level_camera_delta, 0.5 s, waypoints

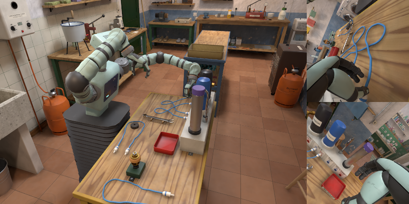R -73 412 982, 0 100 0, 95 0 -31, 53, tips 13 6 105, 18 71 106, 3 73 105. L 248 744 1357, 18 97 -16, 67 0 74, 19, tips 13 -25 104, 20 -57 106, 5 -56 105. Base. Camera 1662, -1 50 86, 100 2 0

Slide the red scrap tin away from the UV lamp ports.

R530619471500501500478t500510500i500489500m500489500 L431429485503533503503t500503501i500501499m500498501 B500500500
